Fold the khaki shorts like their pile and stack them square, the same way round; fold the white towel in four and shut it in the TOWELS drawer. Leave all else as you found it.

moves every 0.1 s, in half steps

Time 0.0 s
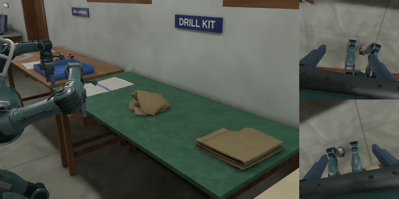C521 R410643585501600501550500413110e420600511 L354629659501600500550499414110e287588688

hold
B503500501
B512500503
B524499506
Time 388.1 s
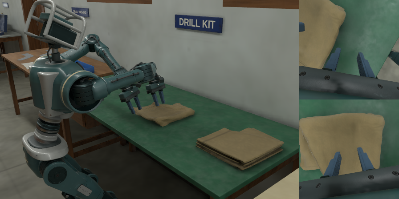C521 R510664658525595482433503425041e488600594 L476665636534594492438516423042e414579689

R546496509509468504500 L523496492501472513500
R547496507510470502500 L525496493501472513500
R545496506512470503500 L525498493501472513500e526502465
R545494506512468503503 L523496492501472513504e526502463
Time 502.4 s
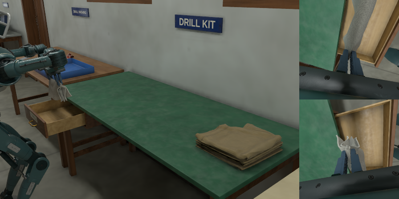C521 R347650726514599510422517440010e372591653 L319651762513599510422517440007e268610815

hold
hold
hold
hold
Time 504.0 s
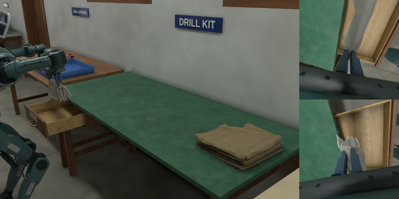C521 R347650726514599510422517440010e372591653 L319651762513599510422517440007e268610815

hold
hold
hold
hold
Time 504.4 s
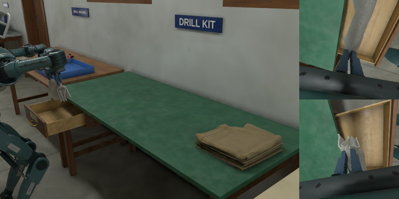C521 R347650726514599510422517440010e372591653 L319651762513599510422517440007e268610815

R500510500503500499500 L500510500502502496500
R501522503504500495500 L502522501504502495500
R501536503505500493500 L504536502505500493500
R503546503507500494500 L503546503506500492500
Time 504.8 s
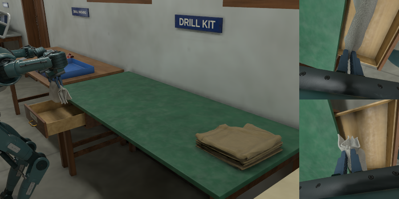C521 R347656726517598513422522441010e372594653 L320656762517598513422522441007e268612815

R506550502508500492500 L503550503507500490500
R506548502508500491500 L505548504508500491500
R508548506506500492500 L510548507508500492500
R511548509505500493500 L513548510505500493500
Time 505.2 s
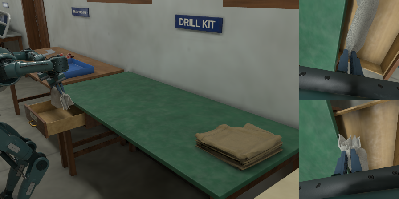C521 R349667727523596518424529442010e373599654 L321667763523596518424529442007e267618815

R515546511505502493500e502518510 L515546511505500493500e496518500
R515546511505500493500 L517546512506500492500e499514497
R515546511505500493500 L517546512506500492500
R515546511507500494500 L515546511505500493500
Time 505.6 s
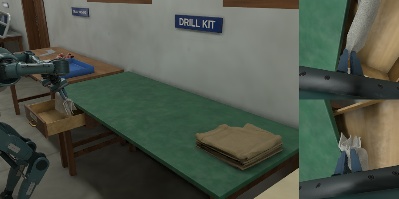C521 R352677730528594521425535443010e373604656 L325678766528594522426535443007e266622814

R509544508508500492500 L510546507506500492500
R501544503506500492500 L504546502506502492500
R491538492 L490538493
R477532482503500497500 L477530484502500496500
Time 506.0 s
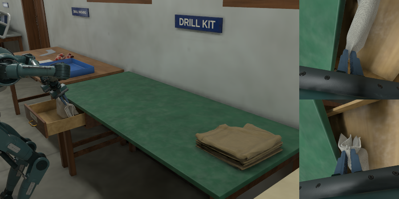C521 R351686730532592524427540445010e373611657 L324687766532592524427540445007e265627813

R469524476 L468526478
R465522474500500500500 L465522474
R463522474497500503500e498516506 L464522472499500502500
R464522472e498514506 L464522472498500504500
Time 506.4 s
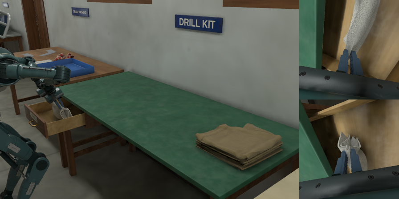C521 R345691725531592524427540445010e373615657 L317691761532592524427540445007e265632812

R471518477498500504500 L471518477498500504500
R478514484498500504500 L480514485
R491506492 L490508493
L496502498
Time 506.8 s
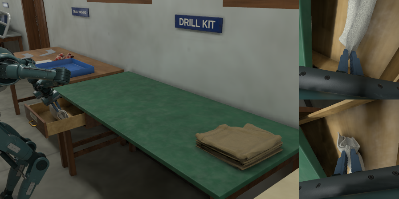C521 R340694721530593523426538444010e373618657 L313694757531592523426538444007e265635811

R500500500
R500500500
hold
hold
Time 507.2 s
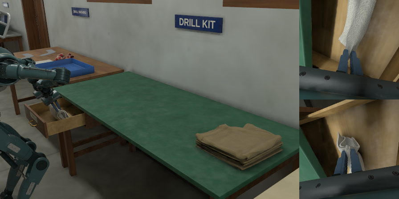C521 R340694721530593523426538444010e373618657 L313694757531592523426538444007e265635811

hold
hold
R493504495497500501500 L493504495499500502500
R486510487496500505500 L485510489496500505500
